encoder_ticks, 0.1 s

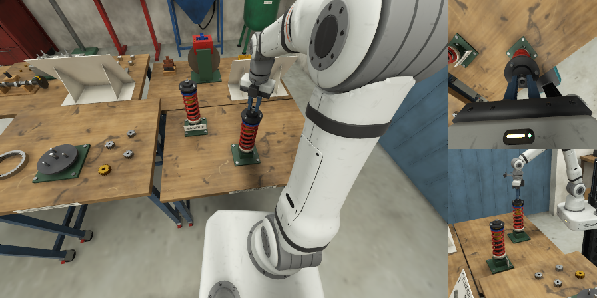R joints -7 13 108 0 60 -147, 520 58 337, 0 -1 -100, -43 -90 1, 18. Torso joints 503. Camera -4 153 784, 58 2 -82, 4 -100 0
1964,2194,3273,2043,2726,374,18,503

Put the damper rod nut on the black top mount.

1964,2198,3277,2043,2718,374,0,503
